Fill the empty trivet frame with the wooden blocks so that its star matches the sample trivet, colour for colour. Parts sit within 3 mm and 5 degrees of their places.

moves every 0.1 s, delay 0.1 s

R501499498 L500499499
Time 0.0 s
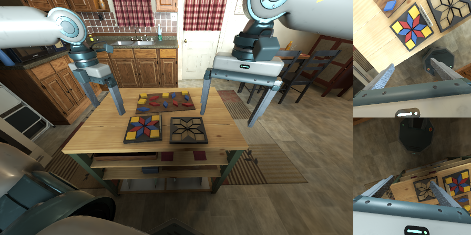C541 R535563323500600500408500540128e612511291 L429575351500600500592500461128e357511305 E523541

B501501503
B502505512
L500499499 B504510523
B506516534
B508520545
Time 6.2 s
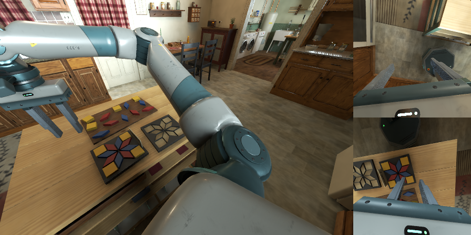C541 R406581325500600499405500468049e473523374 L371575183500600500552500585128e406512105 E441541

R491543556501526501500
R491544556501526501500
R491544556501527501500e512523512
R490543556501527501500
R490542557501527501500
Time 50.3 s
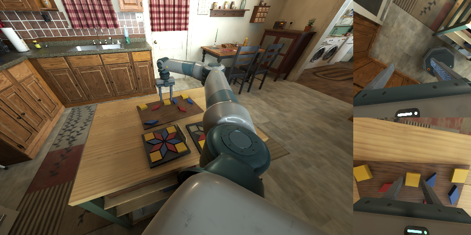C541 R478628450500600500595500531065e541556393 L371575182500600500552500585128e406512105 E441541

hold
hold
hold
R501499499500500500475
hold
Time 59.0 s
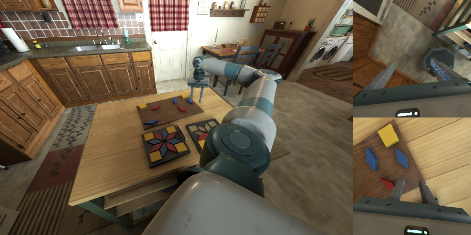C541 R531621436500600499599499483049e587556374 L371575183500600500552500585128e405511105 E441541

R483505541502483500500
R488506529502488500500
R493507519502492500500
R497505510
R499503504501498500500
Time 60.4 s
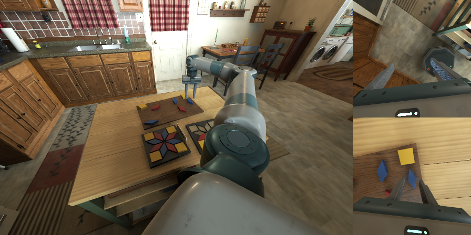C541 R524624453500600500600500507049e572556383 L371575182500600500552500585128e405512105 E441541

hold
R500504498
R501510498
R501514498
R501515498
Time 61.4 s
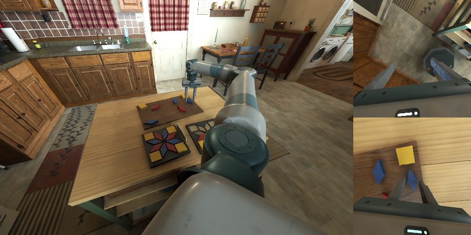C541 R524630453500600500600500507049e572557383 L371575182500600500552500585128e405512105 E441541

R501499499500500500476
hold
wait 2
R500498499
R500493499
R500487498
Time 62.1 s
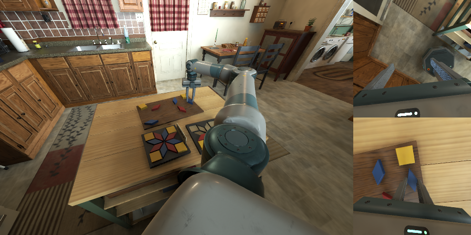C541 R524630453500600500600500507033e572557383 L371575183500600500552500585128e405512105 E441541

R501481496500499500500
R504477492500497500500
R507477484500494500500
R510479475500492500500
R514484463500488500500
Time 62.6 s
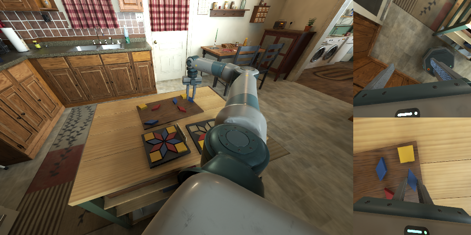C541 R525624451501600500600499510033e574556382 L371575182500600500552500585128e406512105 E441541

R519490453500484500500
R523494444499481500500e547503469 Le499499501
R525497437499479501500
R526499433499477501500
R527500430499477500500
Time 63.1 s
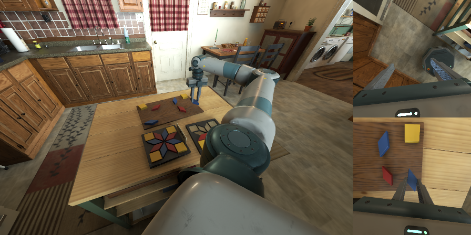C541 R532620434501600501595499530033e590556372 L371575183500600500552500585128e405512105 E441541

R528500429498476500500e544504456
R528499429498476500500e544503453
R528499429498476500500e541505451
R528499429499476500500e539503449
R528499430499476500500e537504446
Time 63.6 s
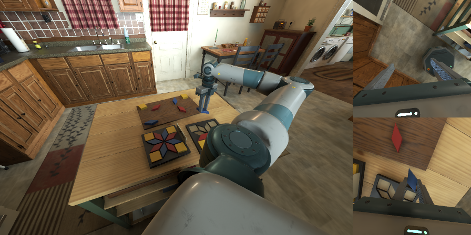C541 R542620407500600501581499559033e609558354 L371575183500600500552500585128e405512105 E441541

R527500431499477500500e534503445
R526500434498478500500e531504445
R524500439498479500500e526502448
R520502448498482500500e522504453
R516505458499486500500
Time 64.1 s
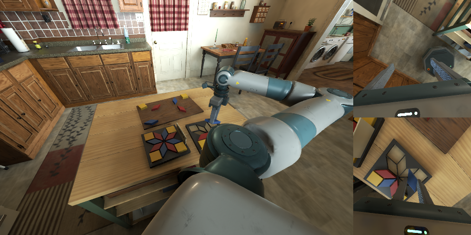C541 R552620381500600501559499581033e622559332 L370574183500600500552500585128e405511106 E441541

R511508470499490500500
R508510480499493500500
R505510489
R503508495
R501506497
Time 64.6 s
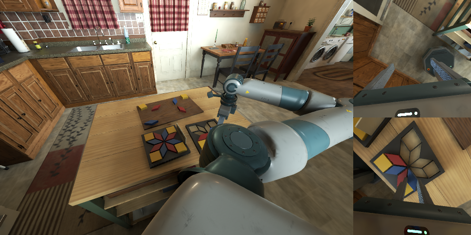C541 R557624369500600500547500588033e626561321 L370575183500600500552500585128e405512106 E441541

hold
hold
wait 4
R501500501
hold
hold
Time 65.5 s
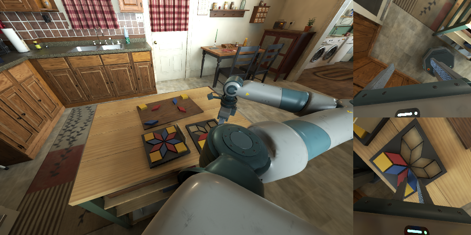C541 R557625369500600500546500589033e626561320 L370575183500600500552500585128e405512105 E441541

R500500500
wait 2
R501503499
R502507499
R502510499
R501511499
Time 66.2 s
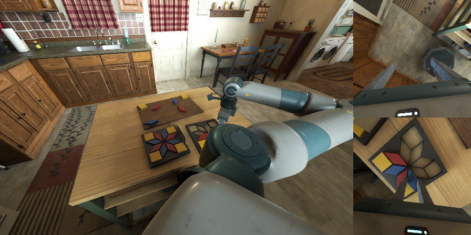C541 R557627369500600500546500589033e626561320 L370575183500600500552500585128e405512105 E441541

R501510500
R500507500500500500510e500506500
R500504500500500500507
hold
hold
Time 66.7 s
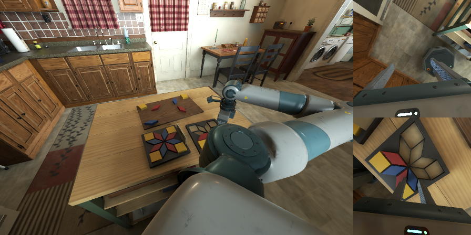C541 R558630369500600500546500589040e626562320 L370575183500600500552500585128e405512105 E441541

R500499499
R500494500
R500489500
R497483502500502500500
R493480504500503500500
R485480510500506500500
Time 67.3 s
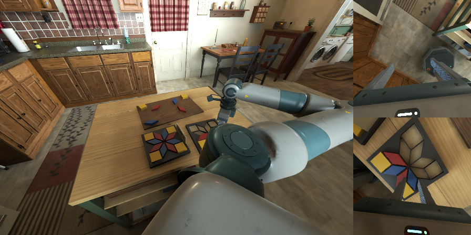C541 R557627369500600500546500589040e626562321 L370575183500600500552500585128e405512106 E441541

R476482516500510500508e486496535
R464487523500515500500e479498549
R455491529500518500500e473498558
R447496534501521500500e465496565
R443498537501523500500e457495568
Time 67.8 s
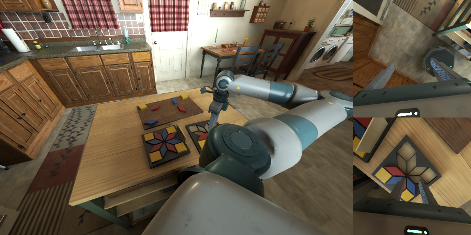C541 R547621376500600500559500581048e621560335 L370575183500600500552500585128e405512105 E441541

R440499538501524500500e454494566
R439499539500525501500e449495563
R438499539501525501500e446495559
R438499539501525501500e445497554
R439499538501525500500
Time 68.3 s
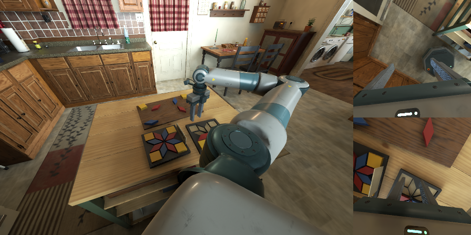C541 R524621391500600499582500558048e603557360 L370575183500600500552500585128e405511105 E441541

R439499538501525500500
R439499538501524500500
R439499538501524500500
R439499539501524501500
R439499539501525501500
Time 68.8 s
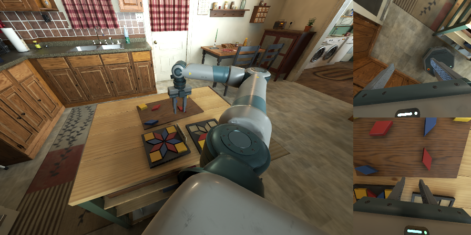C541 R500621406501600499596499527048e580556379 L371575183500600500552500585128e405512105 E441541

R439499539501525501500e435498527
R439499538501525500500e433496524 Le500498500
R441499537502524500500
R445500535502522500500
R453502530502519500500
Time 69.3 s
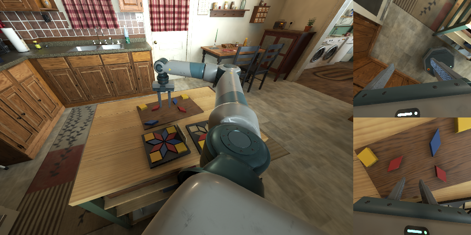C541 R476621422501600498600499493048e554556390 L371575182500600500552500585128e406512105 E441541

R462504525501515500500
R474506518501511501500
R483507512501507501500
hold
R496503503
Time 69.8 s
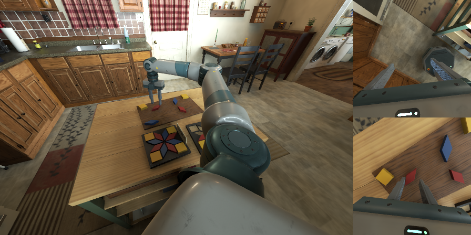C541 R461623431500600499596499473048e537556393 L371575182500600500552500585128e406512105 E441541

R499501501501501500500
hold
hold
hold
hold
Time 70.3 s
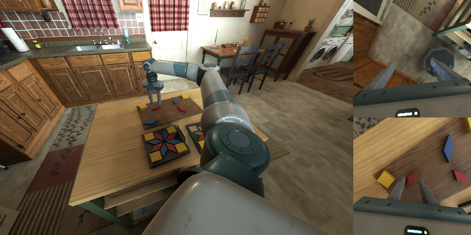C541 R460624432500600500596500471048e536556393 L371575182500600500552500585128e406512105 E441541

hold
hold
R501498499
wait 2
R501505499
R501511500
R501517501
R501517501
R501514500
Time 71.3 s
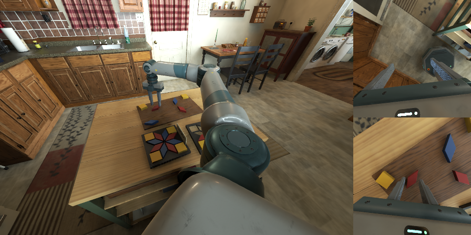C541 R460627432500600500596500471048e536557393 L371575182500600500552500585128e406512105 E441541

R501509499
R501505499
hold
hold
R501499500500500500476
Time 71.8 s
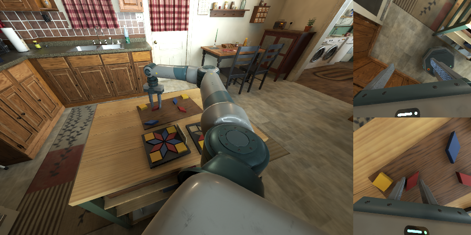C541 R460631432500600500596500471048e536559393 L371575182500600500552500585128e406512105 E441541

hold
hold
R500499499
R500498499
R500493499
R501487499
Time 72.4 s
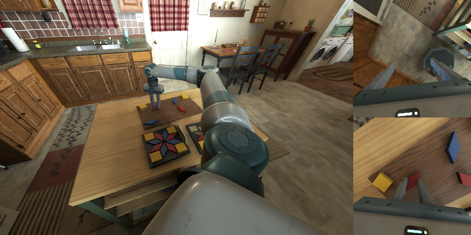C541 R461631432500600500596499471033e536559393 L371575182500600500552500585128e406512105 E441541

R503481497
R507477495
R514477491500501500500
R523480487
R533485482500502500500
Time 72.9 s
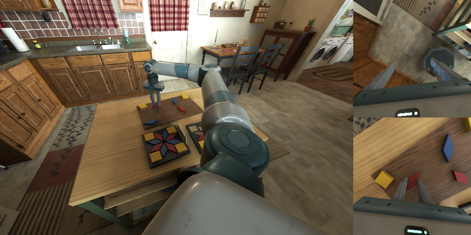C541 R462625431500600500596500471033e538557393 L371575182500600500552500585128e406512105 E441541

R542490477500502500500
R550495472499503500500
R556497468499503500500
R559499466499504500500
R561499464
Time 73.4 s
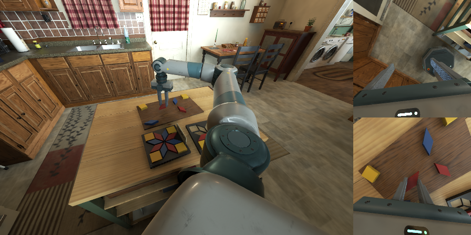C541 R478621423500600501595500468033e556556389 L371575182500600500552500585128e406512105 E441541

R562499464499503500500
R563499463499503500500
R563499464499504500500e559503466 Le500499501
R562499464499504499500
R562499464499504499500
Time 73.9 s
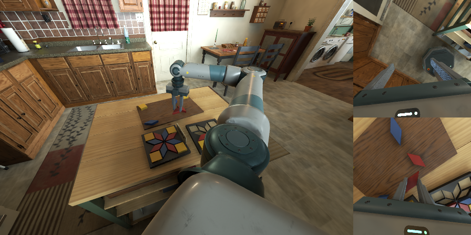C541 R502621409500600501593501464033e581556378 L371575183500600500552500585128e406512105 E441541

R562500463
R562500463499503500500e553504451
R562500464499504500500e553505447
R561499464499504500500e549504445
R561499465499504500500e547504441
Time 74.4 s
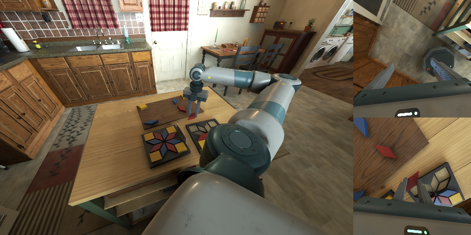C541 R526621395500600500591500459033e603557360 L371575183500600500552500585128e405511105 E441541

R557499467e540504443
R553500469500503499500e537504443
R545502473e528504451
R537505478500502500500e521503458
R526507485
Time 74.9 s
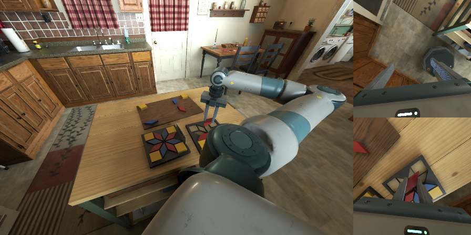C541 R548621383500600500590500455033e619559338 L370575183500600500552500585128e405511106 E441541

R517509490499501500500
R510510494
R505508497
R503506499
hold
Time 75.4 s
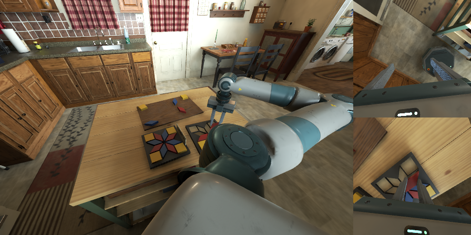C541 R555626379500600499589500454033e623561329 L370576183500600500552500585128e405512105 E441541

hold
hold
R500499499
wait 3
R500503500
R500507500500501500500
R500511500
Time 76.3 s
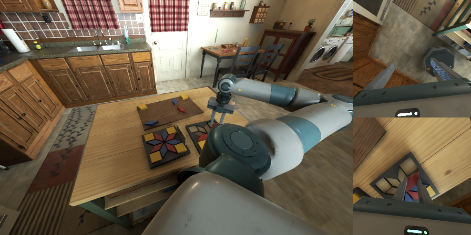C541 R555627379500600500589500454033e623561329 L370576183500600500552500585128e405512105 E441541

R500512499
R500511499
R500510499
R500508499
R501505500501500500510
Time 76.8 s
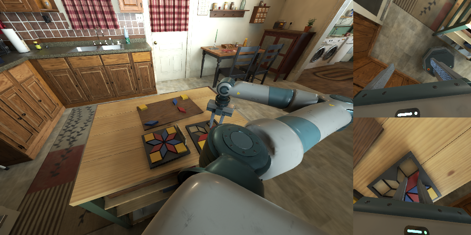C541 R555631379500600499589499453033e623562329 L370576183500600500552500585128e405512105 E441541

R501502500501500500507
hold
hold
R500499499
R500494500
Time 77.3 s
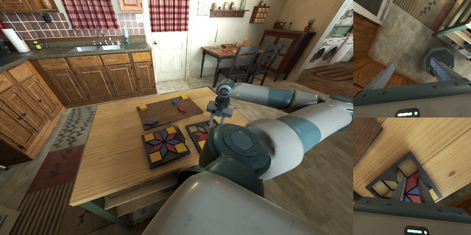C541 R555633379500600500589500454040e623562329 L370576183500600500552500585128e405512105 E441541

R500487500e500502500
R499480503500499500500
R497476508500498500500
R493476517500495500500
R489478526500493500525
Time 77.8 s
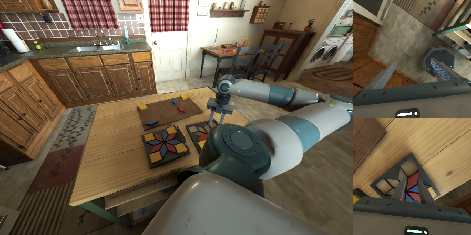C541 R554627380500600500589500455040e623562330 L370576183500600500552500585128e405512105 E441541

R483484537500490500500
R479490547500487500500e475498544
R476495556500485500500e471497549
R474498561500483500500e466498551
R473499563500483500500e462498551
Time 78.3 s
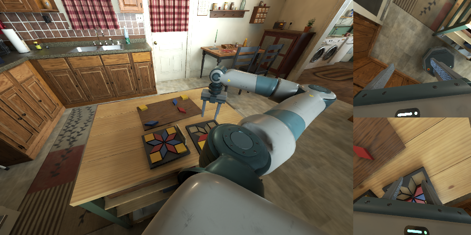C541 R547622397500600500595500469065e615560344 L370576183500600500552500585128e405512105 E441541

R472498564501483500500
R472498565501483500500
R472499565501482500500
R472499564501482500500
R472499565501482500500
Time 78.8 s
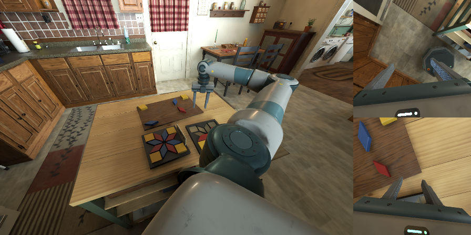C541 R536622422500600499600500492065e600558363 L370576183500600500552500585128e405512105 E441541

R472499565502483500500
R472499565502483500500
R472499564502483500500
R472499564502482500500
R473500562502483500500
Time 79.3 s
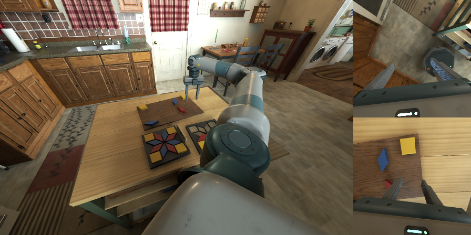C541 R525622448500600499599500516065e579556379 L371576183500600500552500585128e405512105 E441541

R475501558501484500500
R479503550501486500500
R483505540502489500500e438498518 Le499499502
R488506529502492500500
R493505519502495500500
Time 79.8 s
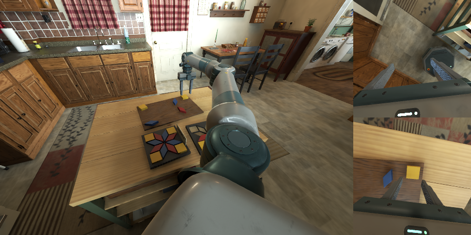C541 R516624468500600498594501535065e552556390 L371576182500600500552500585128e406512104 E441541

R497504510
R499503505
hold
hold
hold
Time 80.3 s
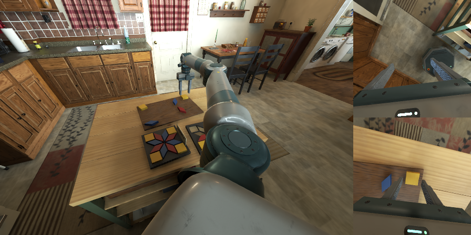C541 R515626472500600499592500538065e543556392 L371576182500600500552500585128e405512105 E441541

hold
R500504499
R501510500
R500515500500499500500
R500517500
R500513499
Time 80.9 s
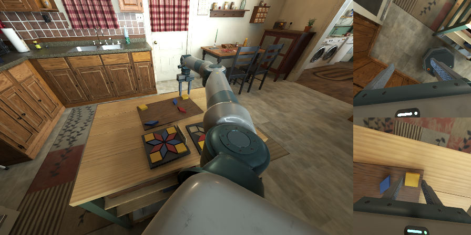C541 R515629473500600500592500538065e542557392 L371576182500600500552500585128e405512105 E441541

R500509499
hold
hold
hold
R501499499501500500475
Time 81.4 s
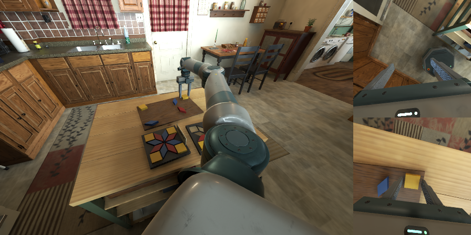C541 R515632473500600500592500539065e542559392 L371576182500600500552500585128e405512105 E441541

hold
hold
R500499498500500500500
R500498498
R500493498
R501487498
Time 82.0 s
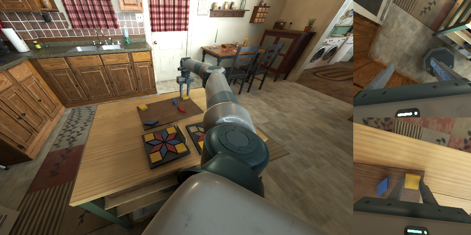C541 R515632473500600500592500539050e542559392 L371576182500600500552500585128e405512105 E441541

R502481496
R504477492
R508477485500501500500
R513479476
R518484464
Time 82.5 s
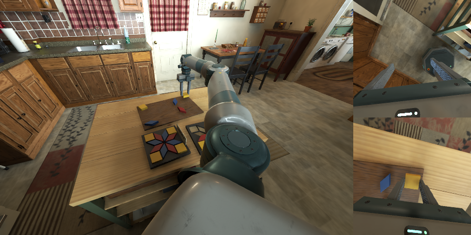C541 R516626471500600500592500539050e547557391 L371576182500600500552500585128e406512105 E441541

R523489454500501500500
R527494444499502500500
R531497438499502501500
R533498434499502501500
R534499432499502501500
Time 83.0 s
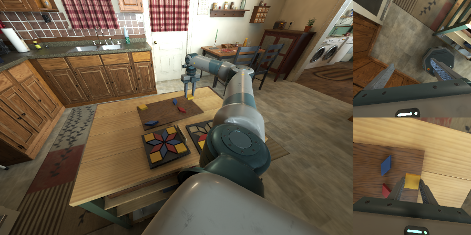C541 R524623454501600501593499537050e572556383 L371576182500600500552500585128e405512105 E441541

R534498431498502500500e560505459 Le499500501
R534499430498502500500
R533499431498502500500
R534500430498502500500
R534499431499503500500e548504450
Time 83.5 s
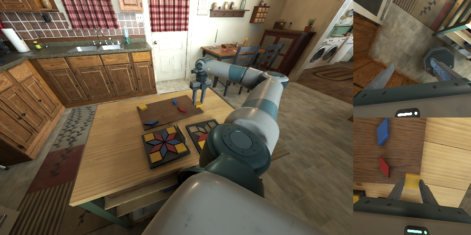C541 R537622428501600501594499535050e596557367 L371576183500600500552500585128e405512105 E441541

R534499432e545505448
R532499436499502500500e540506449
R529499441499502501500e534504452
R524502450e527503458
R520505459e522502464
